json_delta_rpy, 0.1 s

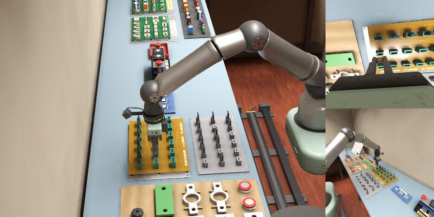R 642 175 890, 0 0 -100, 1 -100 0, 19. Base. Camera 632 1659 1984, -1 -85 -53, -100 4 -4

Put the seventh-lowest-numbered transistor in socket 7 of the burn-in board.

{"arm": {"position": {"x": 0.8, "y": 0.4, "z": -4.9}, "grip": 0.00}}
